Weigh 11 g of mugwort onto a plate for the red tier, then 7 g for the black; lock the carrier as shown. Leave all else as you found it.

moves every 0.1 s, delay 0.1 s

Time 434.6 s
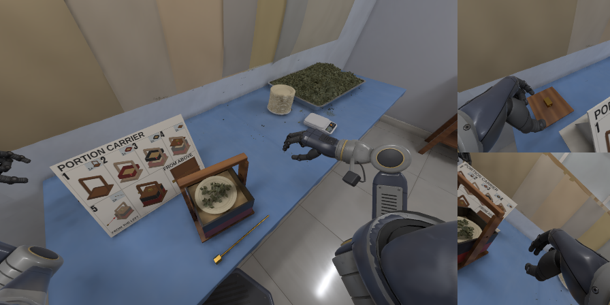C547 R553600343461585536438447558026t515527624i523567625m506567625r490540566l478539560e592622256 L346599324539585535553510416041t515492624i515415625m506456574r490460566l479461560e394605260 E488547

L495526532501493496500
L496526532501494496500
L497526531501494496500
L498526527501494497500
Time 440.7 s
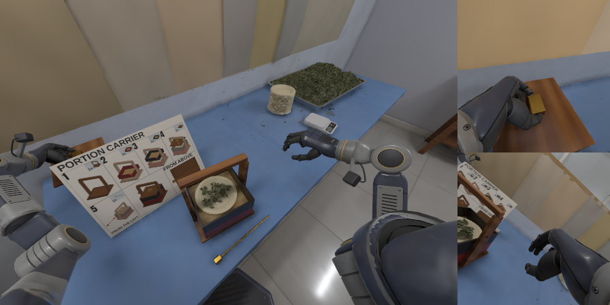C547 R553600343461585536438447558026t515527624i523567625m506567625r490540566l478539560e592622255 L349619356543580543567504426019t514477624i515429625m506455563r490458556l478459551e403607270 E488547

L500455497
L500455497
L500456497
L501456497
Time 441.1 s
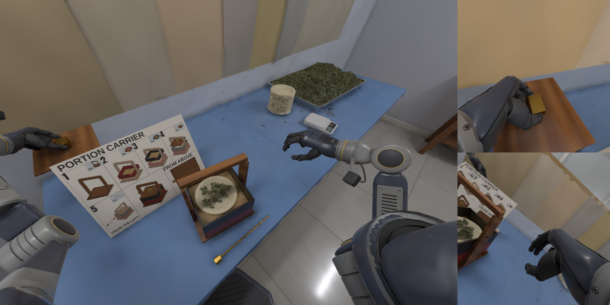C547 R553600343461585536438447558026t515527624i523567625m506567625r490540566l478539560e592622255 L349600355543580543567504426020t515477624i515429625m506455563r490457556l478459551e399600273 E488547

L501456497
L500456496
L500456496
L500466497e491479501
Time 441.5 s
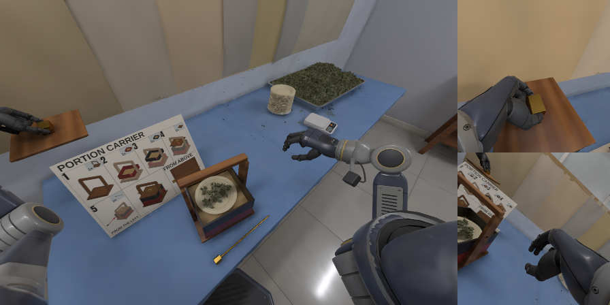C547 R553600343461585536438447558026t515527624i523567625m506567625r490540566l478539560e592622255 L349581354543580543567504426020t515477624i515429625m506455563r490457556l478459551e394590275 E488547

L501483498
hold
hold
hold
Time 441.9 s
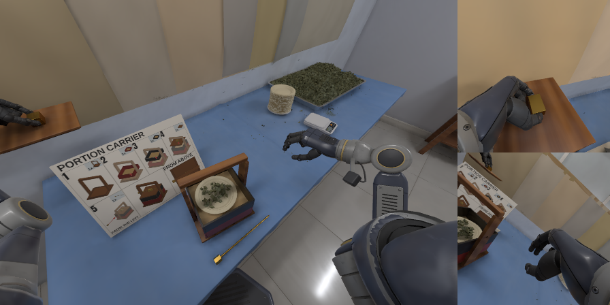C547 R553599343461585536438447558026t515527624i523567625m506567625r490540566l478539560e593622256 L349575354543580543567504426020t515477624i515429625m506455563r490457556l478459551e392584276 E488547

L501498499
B499499501
B498494503
B495488507
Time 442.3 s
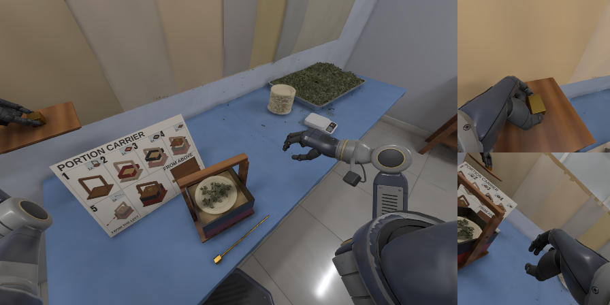C547 R553599343461585536438447558026t515527624i523567625m506567625r490540566l478539560e593622255 L349575354543580543567504426020t515477624i515429625m506455563r490457556l478459551e392584276 E488547

B492482511
B490477514
B488471517
B485465521
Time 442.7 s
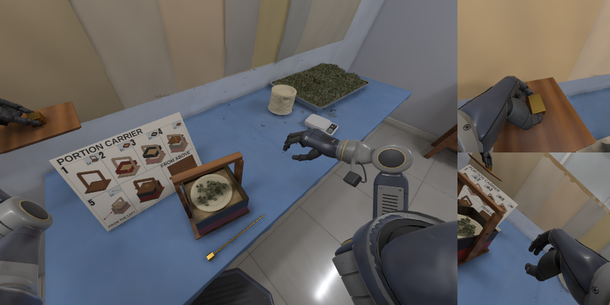C547 R553599343461585536438447558026t515527624i523567625m506567625r490540566l478539560e591622255 L349575354543580543567504426020t515477624i515429625m506455563r490457556l478459551e391584277 E488547

B483460524
B481456527
B480452529
B479448531
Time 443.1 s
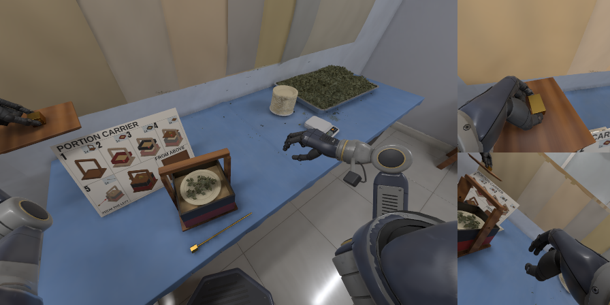C547 R553599343461585536438447558026t515527624i523567625m506567625r490540566l478539560e590622255 L349575354543580543567504426020t515477624i515429625m506455563r490457556l478459551e390584278 E488547

Lt504478494i502521494 B477444534
B476441536
B475438537
B474437538
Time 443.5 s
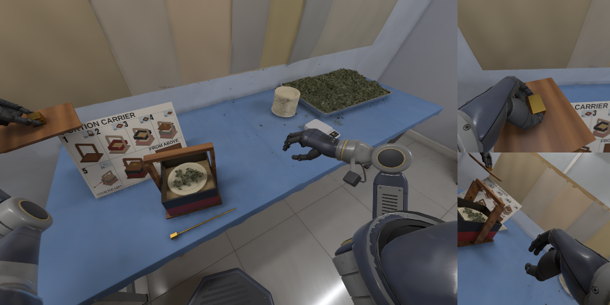C547 R553599343461585536438447558026t515527624i523567625m506567625r490540566l478539560e590622255 L349575354543580543567504426020t516477624i514429625m506455563r490457556l478459551e390584278 E488547

B474436539
B474435539
B473434539
B473434539
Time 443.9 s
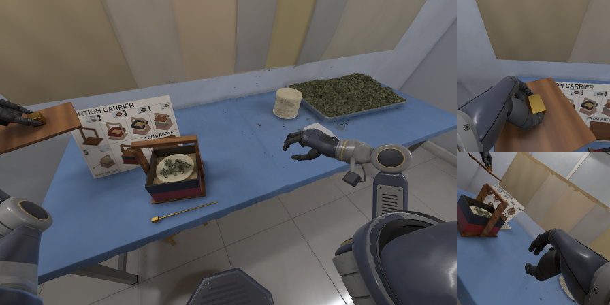C547 R553599343461585536438447558026t515527624i523567625m506567625r490540566l478539560e589622255 L349575354543580543567504426020t516477624i514429625m506455563r490457556l478459551e389584279 E488547

B474436539
B475438538
B476440536
B476442534
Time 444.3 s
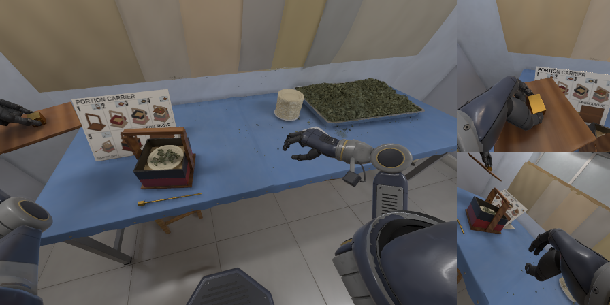C547 R553599343461585536438447558026t515527624i523567625m506567625r490540566l478539560e589622255 L348575354543580543567504426020t516477624i514429625m506455563r490457556l478459551e389584279 E488547

B477445533
B479449531
B481453529
B482457526
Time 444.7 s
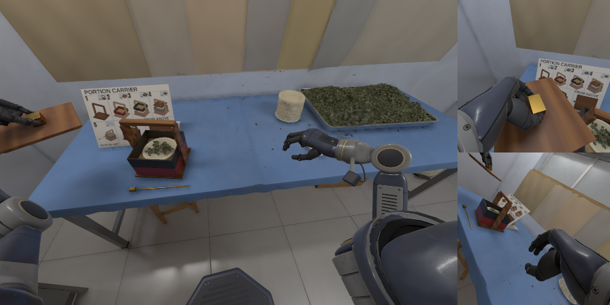C547 R553600343461585536438447558026t515527624i523567625m506567625r490540566l478539560e590622256 L348574354543580543567504426020t516477624i514429625m506455563r490457556l478459551e389584278 E488547

Lt502478494 B484462523
B486468519
B489473516
B491479513
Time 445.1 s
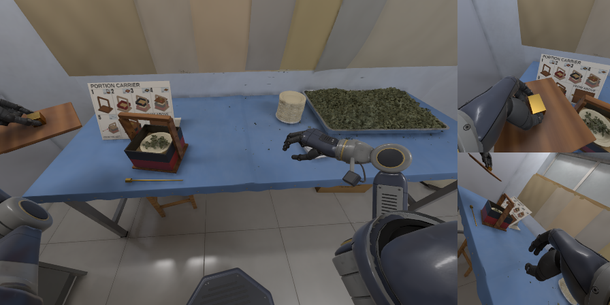C547 R553600343461585536438447558026t515527624i523567625m506567625r490540566l478539560e591622256 L348574354543580543567504426020t516477624i514429625m506455563r490457556l478459551e390584277 E488547

B493485510
B496491506
B498496502
hold
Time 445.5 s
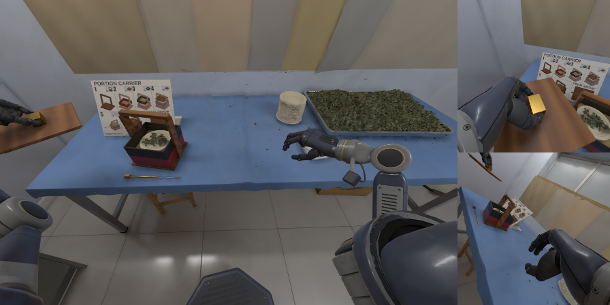C547 R553600343461585536438447558026t515527624i523567625m506567625r490540566l478539560e592622256 L348574354543580543567504426020t516477624i514429625m506455563r490457556l478459551e391584276 E488547

hold
hold
hold
hold
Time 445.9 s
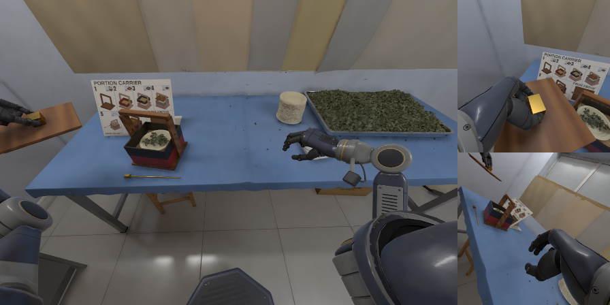C547 R553599343461585536438447558026t515527624i523567625m506567625r490540566l478539560e593622255 L349575354543580543567504426020t516477624i514429625m506455563r490457556l478459551e392584276 E488547

L518505495500494500500t501478494
L535513491501488500500
L542515491501487499500
L541514491501486499500
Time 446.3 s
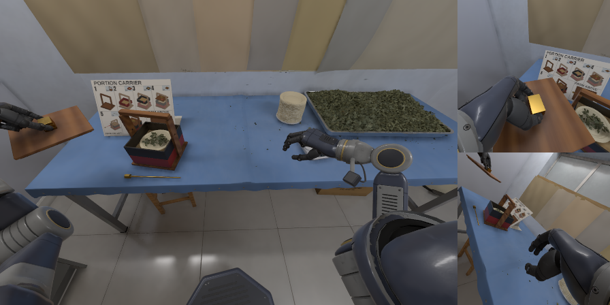C547 R553599343461585536438447558026t515527624i523567625m506567625r490540566l478539560e593622255 L358579352537579548575505434019t514477624i514429625m506455563r490457556l478459551e397594275 E488547

L541515491500486499500
L541515491500487499500
L541514491500487499500
L541515490500486499500
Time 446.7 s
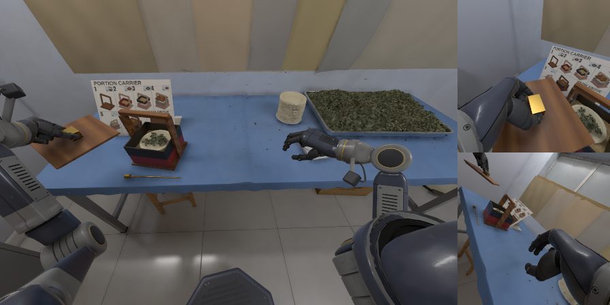C547 R553599343461585536438447558026t515527624i523567625m506567625r490540566l478539560e592622256 L375586349527579556587504451019t514477624i514429625m506455563r490457556l478459551e410610273 E488547

L540515491501486500500
L540515491501487500500
L540516492500487499500
L537516494500487499500
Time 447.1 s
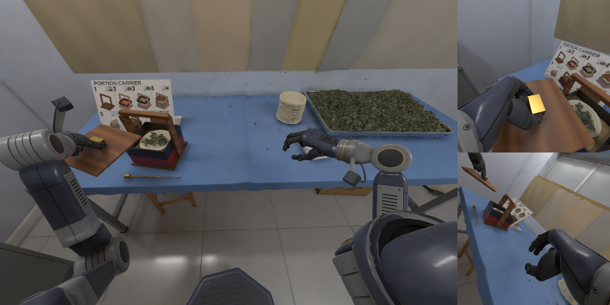C547 R553600343461585536438447558026t515527624i523567625m506567625r490540566l478539560e592622256 L392594346515578561596504471019t514477624i514429625m506455563r490457556l478459551e423621268 E488547

L530518501500490500500
L522521510500494500500
L513524518500497499500
L507525523
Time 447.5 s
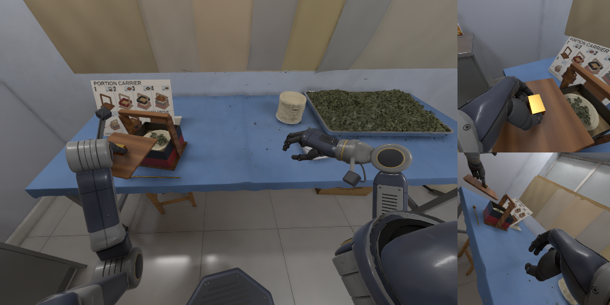C547 R553600343461585536438447558026t515527624i523567625m506567625r490540566l478539560e592622256 L404603349507578563599504484019t514477624i514429625m506455563r490457556l478459551e432626264 E488547

L504523523t504478494
L503519520
L503515515
L502510511
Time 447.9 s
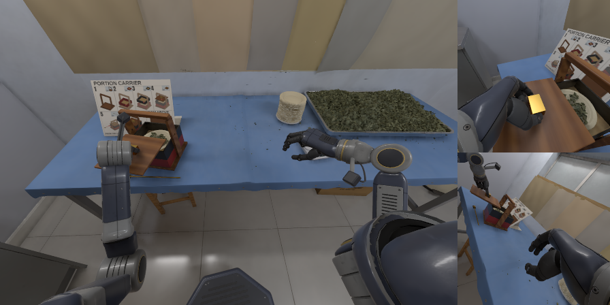C547 R553600343461585536438447558026t515527624i523567625m506567625r490540566l478539560e592622255 L406613359508578562599503484020t515477624i514429625m506455563r490457556l478459551e434627263 E488547

L501504506
hold
hold
hold
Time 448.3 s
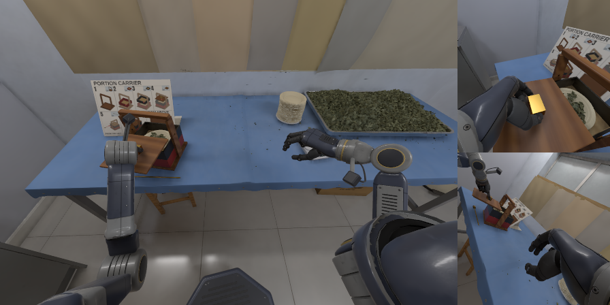C547 R553600343461585536438447558026t515527624i523567625m506567625r490540566l478539560e592622255 L406616361508578563599503484020t515477624i514429625m506455563r490457556l478459551e434627264 E488547

hold
hold
L498499498
hold
hold
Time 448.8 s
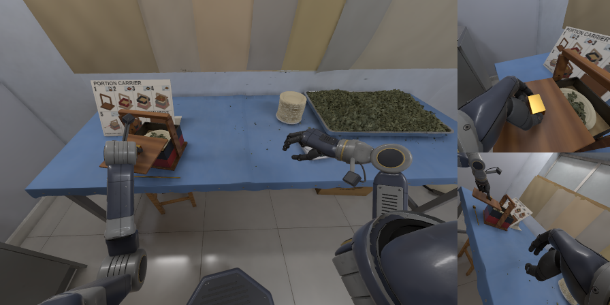C547 R553600343461585536438447558026t515527624i523567625m506567625r490540566l478539560e592622255 L406616361508578563599503484020t515477624i514429625m506455563r490457556l478459551e434627264 E488547

hold
L500498501501500500500
L501499503501499500500
L501499503
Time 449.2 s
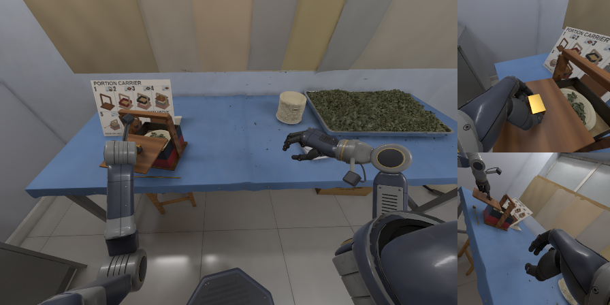C547 R553600343461585536438447558026t515527624i523567625m506567625r490540566l478539560e592622256 L406616362508577563599503485020t515477624i514429625m506455563r490457556l478459551e434627264 E488547

L501499504501499499500
L501498506
L501498508
L501498509e495495507
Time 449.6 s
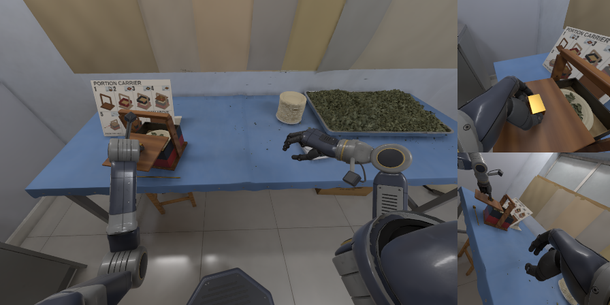C547 R553600343461585536438447558026t515527624i523567625m506567625r490540566l478539560e592622256 L406616365507577564599502486020t515477624i514429625m506455563r490457556l478459551e434626265 E488547

L502498509
L502498511
L503498515
L503498519
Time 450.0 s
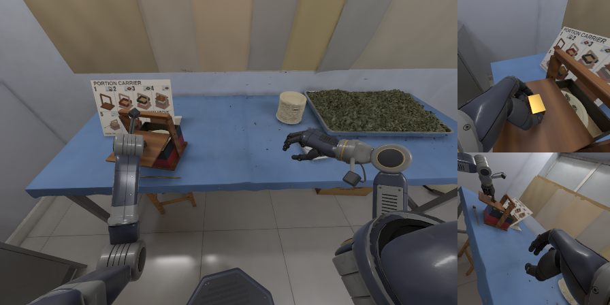C547 R553600343461585536438447558026t515527624i523567625m506567625r490540566l478539560e592622255 L407616371507577564599502486020t515477624i514429625m506455563r490457556l478459551e433624269 E488547

L504497523
L504497525
L504498525
L504498524
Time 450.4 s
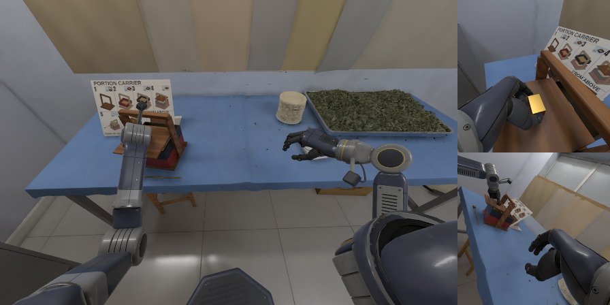C547 R553600343461585536438447558026t515527624i523567625m506567625r490540566l478539560e592622255 L409616382507577564599502486020t515477624i514429625m506455563r490457556l478459551e433619276 E488547

L504498523
L503497519
L502497513
L501498506
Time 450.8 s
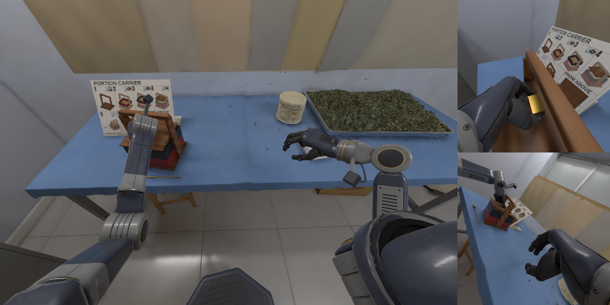C547 R553600343461585536438447558026t515527624i523567625m506567625r490540566l478539560e592622255 L410616392507577564599502486020t515477624i514429625m506455563r490457556l478459551e434612283 E488547

L500498500
hold
hold
L500500499500501500500
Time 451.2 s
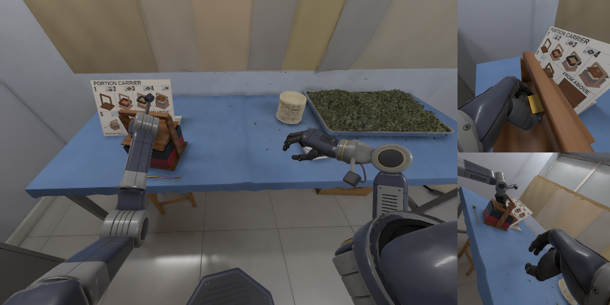C547 R553600343461585536438447558026t515527624i523567625m506567625r490540566l478539560e592622255 L411616393507577564599502486020t515477624i514429625m506455563r490457556l478459551e434611284 E488547

L501502499
L500503499
L500503499
L500504498
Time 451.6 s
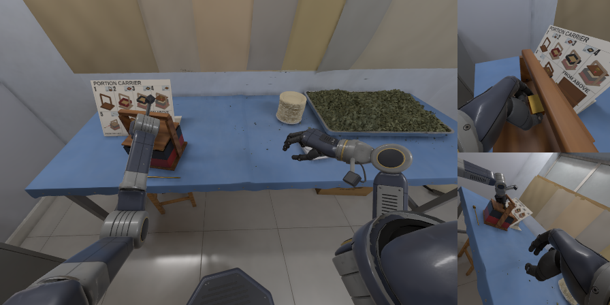C547 R553600343461585536438447558026t515527624i523567625m506567625r490540566l478539560e592622255 L411618393508577563599502485020t515477624i514429625m506455563r490457556l478459551e434611284 E488547

L500504498
hold
hold
hold
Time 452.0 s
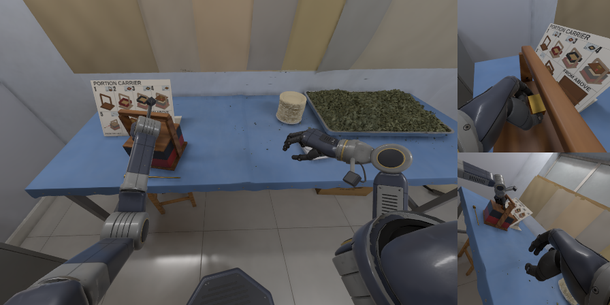C547 R553600343461585536438447558026t515527624i523567625m506567625r490540566l478539560e592622255 L411620393508577563599502485020t515477624i514429625m506455563r490457556l478459551e434612283 E488547

L500499498t501489498i502511498
Lt500501500i500501500
Lt500501500i500499500
Lt500502500i500497500
Lt500503500i500497500
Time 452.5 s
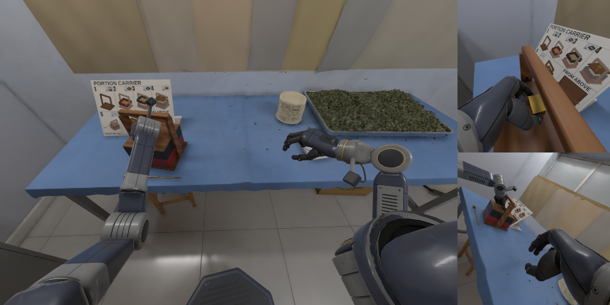C547 R553600343461585536438447558026t515527624i523567625m506567625r490540566l478539560e592622255 L411620393508577564599502485023t515479624i514427625m506455563r490457556l478459551e434612283 E488547

Lt500508500i500493500m500501503r500501502l500501501
Lt501512500i501487500m500500506r500500504l501503503
L499500499t500509500i501490500m500500506r500501504l500502505
Lt500505500i501496500m500500506r500503504l500501503
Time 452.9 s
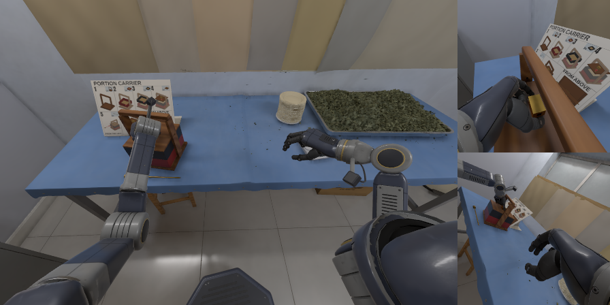C547 R553600343461585536438447558026t515527624i523567625m506567625r490540566l478539560e592622255 L411620393508577564599502485037t515489624i514416625m506456567r490458559l479461553e434612283 E488547

Lm500501505r500502504l500500502
Lm500501504r500501505l501500502
hold
Ll500500502
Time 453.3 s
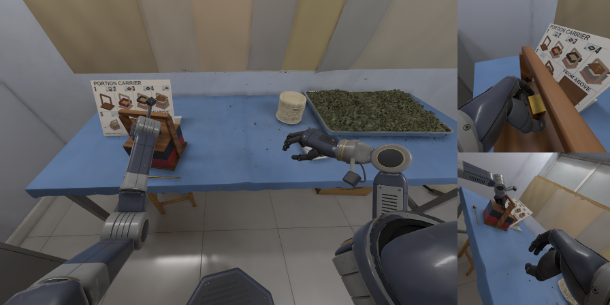C547 R553600343461585536438447558026t515527624i523567625m506567625r490540566l478539560e592622255 L411620393508577564599502485041t515492624i515415625m506457573r490460565l479461557e434612283 E488547

Ll500500502
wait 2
L498496491l500500501
L497492484
L497491481
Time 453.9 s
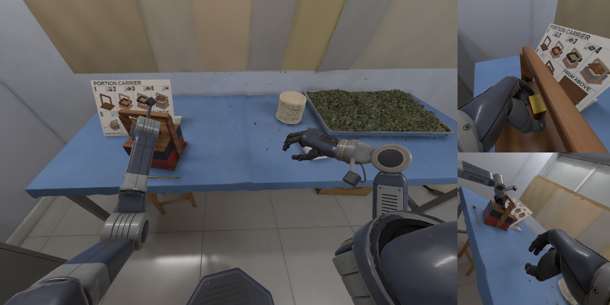C547 R553600343461585536438447558026t515527624i523567625m506567625r490540566l478539560e592622255 L411619392508577564599502485041t515492624i515415625m506457574r490460566l479461559e434613283 E488547

L497491480
L496489477
L495487473
L494485467
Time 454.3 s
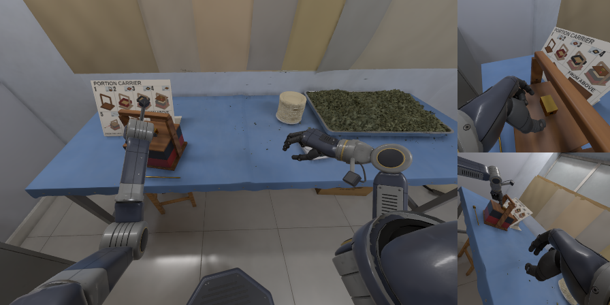C547 R553600343461585536438447558026t515527624i523567625m506567625r490540566l478539560e592622256 L409615383508577564599502485041t515492624i515415625m506457574r490460566l478461560e433617278 E488547

L493482462e494510486
L493481459
L494482461
L496489476
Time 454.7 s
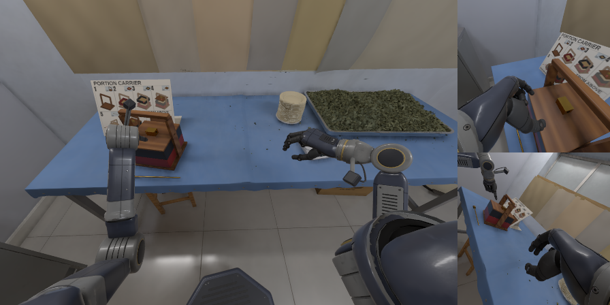C547 R553599343461585536438447558026t515527624i523567625m506567625r490540566l478539560e592622256 L407607367508577564599502485041t515492624i515415625m506457574r490460566l478461560e432622271 E488547

L498496492
hold
hold
hold
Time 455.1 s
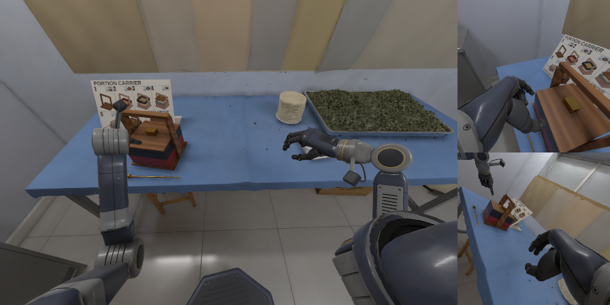C547 R553599343461585536438447558026t515527624i523567625m506567625r490540566l478539560e592622256 L406604361508577564599502485041t515492624i515415625m506457574r490460566l478461560e432623270 E488547

hold
Lt500501500i500499500
Lt500505501i500494501
Lt500512500i500487500
Lt500516499i500483498
Lt500515498i500486498
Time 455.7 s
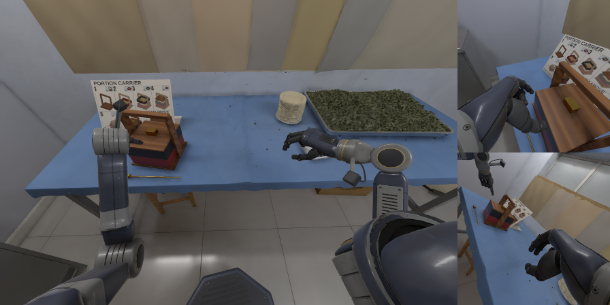C547 R553599343461585536438447558026t515527624i523567625m506567625r490540566l478539560e592622256 L406604361508577563599502485050t515497625i515408626m506457574r490460566l478461560e432623270 E488547

hold
hold
hold
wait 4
L498503497498507503500t500488502i500514502
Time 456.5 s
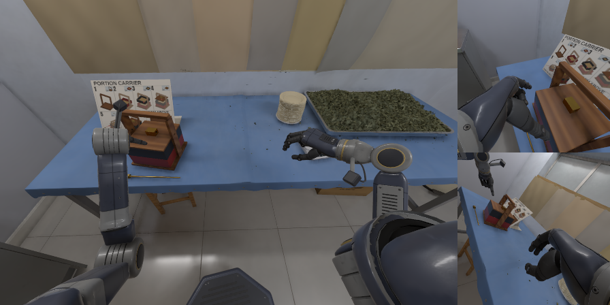C547 R553599343461585536438447558026t515527624i523567625m506567625r490540566l478539560e592622256 L406604361508577564599502485072t515512623i515394623m506457574r490460566l478461560e432623270 E488547

L496506495496514507500t500484501i500518499
L495506495496516508500t500486499i500515496
L495505495496516508500t500490493i500512485
L495506495496515508500t501489487i501511485
